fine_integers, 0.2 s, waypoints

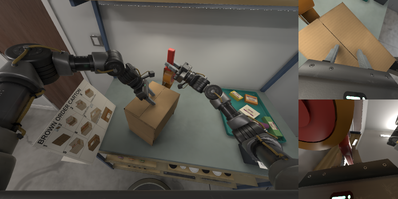R 696 -107 1236, 53 79 31, -81 58 -9, 22. L 551 -21 1099, 1 -58 -82, -100 -1 0, 56. Base. Head 0 49. Camera 127 0 1584, 65 0 -76, 0 -100 0
69607,-10695,123608,-6645,11139,7639,2206,55060,-2127,109884,18791,-18653,5994,5627,0,0,0,-14,8610

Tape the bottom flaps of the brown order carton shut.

69035,-10202,124083,-6517,11208,7878,0,55116,-2191,109390,18818,-18676,5966,5638,-3,0,-2,-16,8603
